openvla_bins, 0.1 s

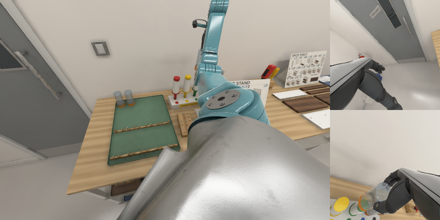R 231 -355 668, 0 70 72, 25 -69 67, 50, tips 15 13 125, 22 79 125, 4 78 125. L -536 164 -34, 0 70 72, 85 38 -37, 96, tips 15 12 123, 21 -106 124, 4 -106 125. Base. Head -58 46. Camera 619, 0 -70 -72

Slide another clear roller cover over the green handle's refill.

129 130 129 129 129 128 93 128 128 128 128 128 128 128 128 128 128 128 128 128 128 128 255 128 128 128 128 128 128 128 128 128 128 128 128 128 128
